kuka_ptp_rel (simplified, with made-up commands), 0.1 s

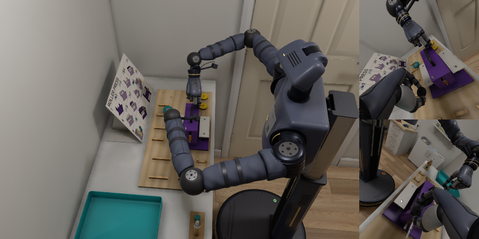R joints 82 65 -94 98 122 -69 -77, 455 -260 965, -1 0 -100, -20 98 0, 19, tips 14 29 124, 24 63 126, 6 62 125, -10 43 56, -22 41 51. L joints 78 24 -85 92 86 -54 -11, 521 -46 980, 1 0 -100, -23 97 0, 10, tips 14 -30 124, 15 -65 125, 6 -45 63, -10 -42 56, -22 -41 51. Torso joints 735. Base. Camera 293 947 2147, 14 -67 -73, -98 -20 0

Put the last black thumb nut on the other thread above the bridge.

R: PTP_REL {A1 -0.08, A2 -0.05, A3 -0.03, A4 -0.06, A5 -0.02, A6 0.07, A7 -0.05}
R: GRIP(4.2)
L: PTP_REL {A1 0.99, A2 -1.26, A3 -0.83, A4 1.30, A5 -1.10, A6 0.26, A7 3.28}
L: GRIP(0.0)
